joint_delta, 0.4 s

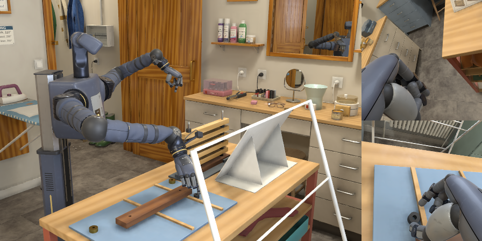R joints 89 53 -102 94 48 -78 118, 626 -357 48, 21 11 -97, 45 -89 0, 19, tips 15 23 124, 15 70 125, 7 44 74, -10 40 66, -21 39 59. L joints 72 97 -43 118 91 -78 23, 422 430 274, 3 0 -100, -100 3 -3, 0, tips 21 -44 80, 17 -47 124, 6 -44 74, -10 -40 66, -22 -39 60. Torso joints 675. Base. Camera 760 -1720 687, -14 96 -26, 99 14 0

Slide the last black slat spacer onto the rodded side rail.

R492499499498494505505500t500500500i500500500m500500500r500500500l499500500 L500500500499500500500500t500500500i499499500m500501501r500500500l500500500 B500500500
